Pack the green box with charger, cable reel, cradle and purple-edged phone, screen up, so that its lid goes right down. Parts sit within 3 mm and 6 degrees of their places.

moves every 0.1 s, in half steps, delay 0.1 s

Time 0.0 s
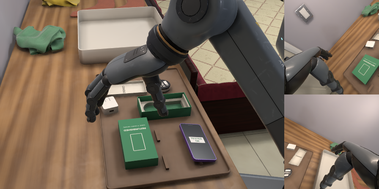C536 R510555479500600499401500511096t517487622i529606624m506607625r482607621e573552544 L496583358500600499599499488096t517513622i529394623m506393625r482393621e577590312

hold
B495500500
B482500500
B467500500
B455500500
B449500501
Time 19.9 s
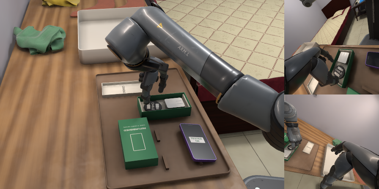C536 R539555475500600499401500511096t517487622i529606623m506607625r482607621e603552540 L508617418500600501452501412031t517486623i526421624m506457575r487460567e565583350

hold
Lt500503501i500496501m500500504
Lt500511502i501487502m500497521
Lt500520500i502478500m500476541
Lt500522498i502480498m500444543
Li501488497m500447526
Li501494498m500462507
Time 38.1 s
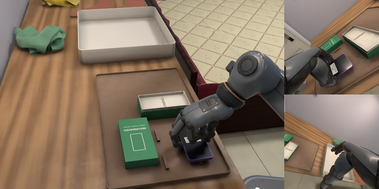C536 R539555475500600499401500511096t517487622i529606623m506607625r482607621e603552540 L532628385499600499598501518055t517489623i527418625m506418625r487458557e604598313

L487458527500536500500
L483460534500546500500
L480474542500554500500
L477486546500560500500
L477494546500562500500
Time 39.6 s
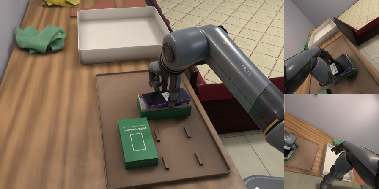C536 R539556475500600499401500511096t517487622i529606623m506607625r482607621e603552540 L516618417500600499528499404055t517489623i527418625m506418625r487458557e579590329

L497502506
L498502502500502500500
hold
hold
hold
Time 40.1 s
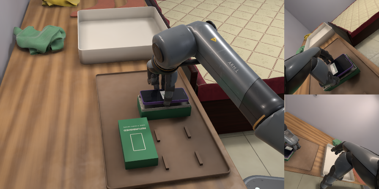C536 R539555475500600499401500511096t517487622i529606623m506607625r482607621e603552540 L515619419500600499518499402055t517489623i527418625m506418625r487458557e577590333

L500500498502500500500
L500502498502500498500
L500508498502502496500
L498512500503502494500
L498510500
L500506500
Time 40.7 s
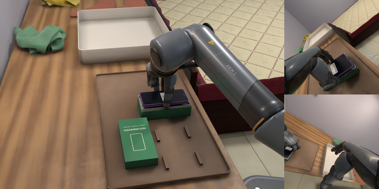C536 R539555475500600499401500511096t517487622i529606623m506607625r482607621e603552540 L515620419502600501517501401055t517489623i527418625m506418625r487458557e577591333

L502504500
hold
hold
L500504500t501492500i500504500m500504500r500499499
L500506500t500497500i500501500m500501500r500499500
Lt500501500i500499500m500499500r500501500
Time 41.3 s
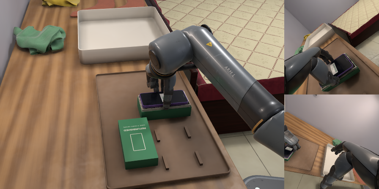C536 R539555475500600499401500511096t517487622i529606623m506607625r482607621e603552540 L515621419503600502517501401055t517489624i527418625m506418624r487458557e577592333

Lt500501500i500498500m500498500r500501501
Lt500501500i500498500m500498500
Lt500502500i500497500m500497500
L500498498t500505500i500495500m500495500
L498492496498496500500t500504500i500497500
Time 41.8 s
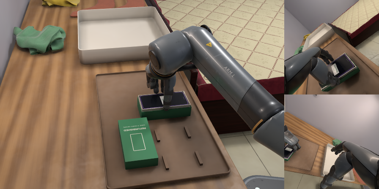C536 R540555475500600499401500511096t517487622i529606623m506607625r482607621e603552540 L515621419503600501517501401060t517492624i527415625m506416624r487458557e577592333

L495484489500488500500t500508500i501493500m500493500r500501504
L492484483500478500500t500508500i501492500m500491500r500501505
L487488471500462500500m500493500r500501506
L482494460498450502500r500501505
L478498454498444502500r500500504
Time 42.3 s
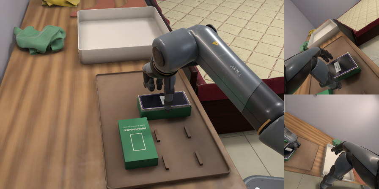C536 R539555475500600499401500511096t517487622i529606623m506607625r482607621e603552540 L513619415503600501534500406081t517502624i528405625m506405624r487459562e579590330

L479500452500440500500
L477500452500438500500
L477498452498436502500
L477500452498436502500
L477500450500436500500
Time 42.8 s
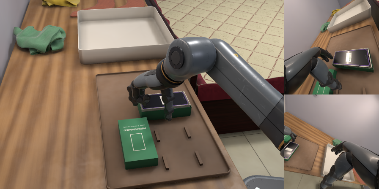C536 R539555475500600499401500511096t517487622i529606623m506607625r482607621e603552540 L507618402502600501579499439082t517503624i528405625m506404624r487459566e586590323

L477502452500438500500
L477502452498438502500
L478504454498440500500
L480508458498446500500
L485512468498458500500
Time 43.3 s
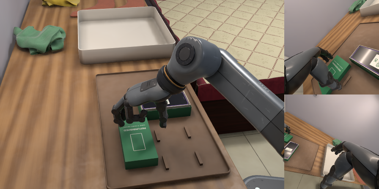C536 R539555475500600499401500511096t517487622i529606623m506607625r482607621e603552540 L501619389500600501600500493082t517503624i528405625m506404624r487459566e587592323

L490512479500470500500e495502506
L493510487500484500500
L497506494498494500500
hold
hold
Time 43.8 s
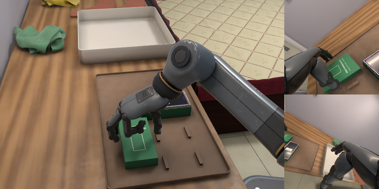C536 R539555475500600499401500511096t517487622i529606623m506607625r482607621e603552540 L498621383500600501598500518082t517503624i528405625m506404624r487459566e586593324

L502506500
L504514498500498500500
L502522498
L502528500t500497500i500501500m500503500
L502526500t500495500i499507500m500506500
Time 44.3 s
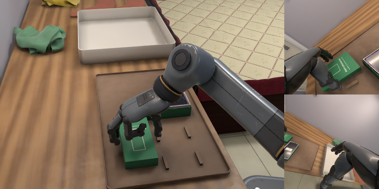C536 R539555475500600499401500511096t517487622i529606623m506607625r482607621e603552540 L498624383500600500598500519082t517503624i528405625m506404624r487459566e586595324

L500518500t500495500i499509500
L500508502t500495500i500503500m500505500
Lt500499500i500499500m500501500
Lt500495500i500501500m500502500
Lt501491501i500504500m500504500r500500497
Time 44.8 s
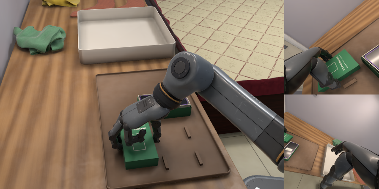C536 R539555475500600499401500511096t517487622i529606623m506607625r482607621e603552540 L498628383500600500598500519073t517498623i528409625m506409624r487459566e587596324

Lt501489501i500506500m500506500
Lr500500497
Lt501489500i500506500m500507500r500500497
L500500500
L500494500r500500497
L500486500
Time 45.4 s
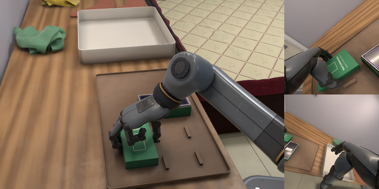C536 R539555475500600499401500511096t517487622i529606623m506607625r482607621e603552540 L498628383500600500598499519071t517497624i528410625m506410624r487459561e587596324

L502470504498506500500m500506500r500499497
L503458508498512500500
L508452519500524502500
L515456530500538500500r500499498
L518468540500552500500
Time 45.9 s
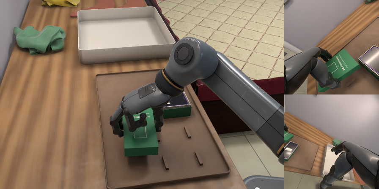C536 R539555475500600499401500511096t517487622i529606623m506607625r482607621e603552540 L500619386500600500600500505071t517497623i528410625m506410625r487458558e586593324

L522482546500560500500
L523492548502562500500
L523496550502564500500
L523500550500564498500
L523502550500566498500
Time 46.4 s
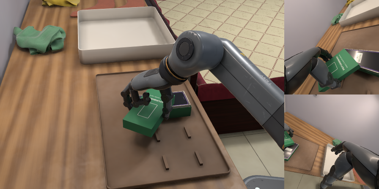C536 R539555475500600499401500511096t517487622i529606623m506607625r482607621e603552540 L506615399500600499587500450071t517497623i528410625m506410625r486458556e586590322

L523502550502566500500
L523500550502564500500
L521500550500562500500
L521500548500558500500
L518500540500550498500
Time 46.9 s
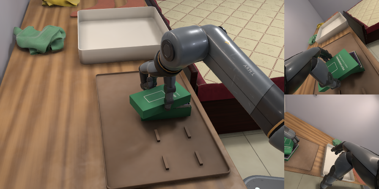C536 R539555475500600499401500511096t517487622i529606623m506607625r482607621e603552540 L512615413500600500543500410071t517497623i528410625m506410625r486458556e581589327

L513500529500538498500
L508502517500524500500
L505504509500512500500
hold
hold
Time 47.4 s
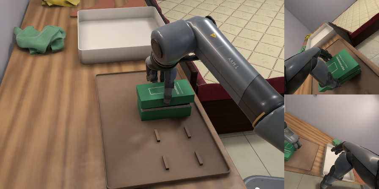C536 R539555475500600499401500511096t517487622i529606623m506607625r482607621e603552540 L515616419500600500518500402071t517497623i528410625m506410625r486458556e576589333

hold
L500504500500500502500
L500508502
L502514502500502502500
L502522500
L502528500
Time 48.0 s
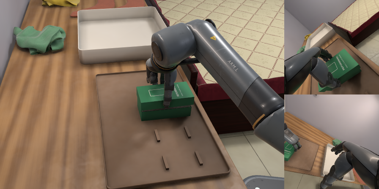C536 R539555475500600499401500511096t517487622i529606623m506607625r482607621e603552540 L515618419499600499517500402071t517497623i528410625m506410625r486458556e577590333

L500530500
L500524500
L502518500
hold
L502504500
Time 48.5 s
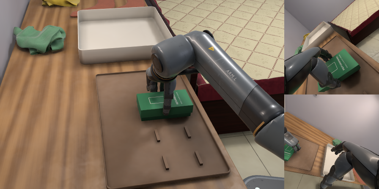C536 R539555475500600499401500511096t517487622i529606623m506607625r482607621e603552540 L515624419499600500518500402071t517497623i528410624m506410625r486458556e578593333

L500504500
hold
Lt501491501i500504501m500504500
L500506500t500497500i500501500m500501500
Lt500501500i500499500m500499500
Lt500501500
Lt500501500i500498500m500498500
Lt500502500i500497500m500497500
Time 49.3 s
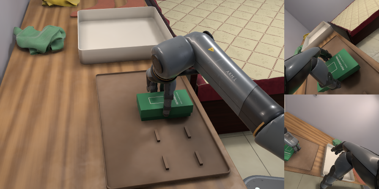C536 R539555475500600499401500511096t517487622i529606623m506607625r482607621e603552540 L515625419499600500517500402074t517500623i528409625m506409624r486458556e578593333

Lt500502500
L502496500t500507500i501493500m500493500r500501504
L500488500t500511499i501490500m500488500r500502506
L500470496t501510499i501490499m500488500r500502507
L503454492i501494499r500501506
L510440479r500500504
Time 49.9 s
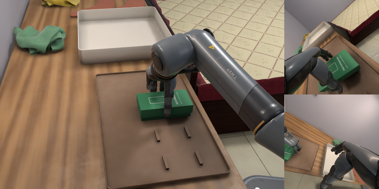C536 R539555475500600499401500511096t517487622i529606623m506607625r482607621e603552540 L515622419499600499518500402096t517511622i529396624m506396625r487460562e578592332

L518432460t500501500
L521426446r500500501
L524426440r500500501e522460458
L523432444500500498500
L521442452
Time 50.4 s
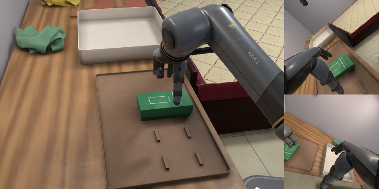C536 R539555475500600499401500511096t517487622i529606623m506607625r482607621e603552540 L519604408498600500517500402096t517513622i529394623m506393625r487460566e581584324

L513462467
L506480482
hold
hold
hold
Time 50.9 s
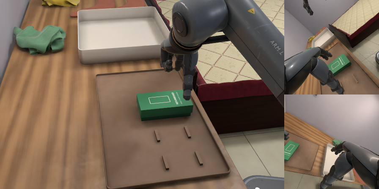C536 R539555475500600499401500511096t517487622i529606623m506607625r482607621e603552540 L523595400499600500517500402096t517513622i529394623m506393625r487460567e585580319

hold
hold
hold
hold
hold
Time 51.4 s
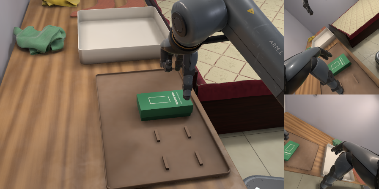C536 R539555475500600499401500511096t517487622i529606623m506607625r482607621e603552540 L523595400499600500517500401096t517513622i529394623m506393625r487460567e584580319

hold
hold
hold
hold
hold
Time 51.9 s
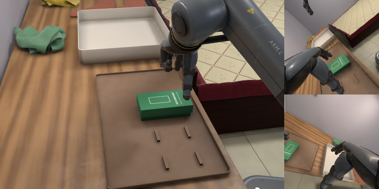C536 R539555475500600499401500511096t517487622i529606623m506607625r482607621e603552540 L523595400499600500517500401096t517513622i529394623m506393625r487460567e584580319

done
